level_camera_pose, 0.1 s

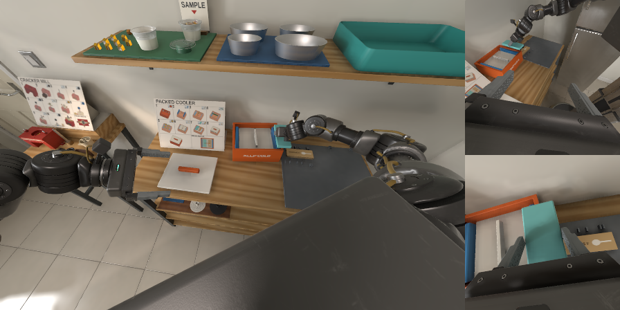R 280 609 618, 4 74 67, 100 -1 -6, 74. L -188 375 225, 87 43 24, 20 13 -97, 110. Base. Camera 778, 0 79 61, 100 0 0
R570652405504574567600499494074 L453594306587543524520513403110 B500500500

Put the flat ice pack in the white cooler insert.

R556652408504574567600500495065
